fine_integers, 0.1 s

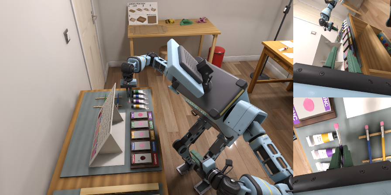R 389 -436 97, 10 17 -98, 87 -49 0, 8. L 416 231 192, -13 -97 -21, -12 22 -97, 28. Base. Camera 887 565 972, -42 -65 -63, -83 55 -1
38903,-43647,9686,-26177,-15223,-2650,814,41576,23090,19221,161,-23108,18551,2813,0,0,0

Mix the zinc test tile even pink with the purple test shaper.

42529,-47251,9112,-25844,-15076,-3517,697,41623,23075,19197,164,-23102,18542,2813,-1,6,3
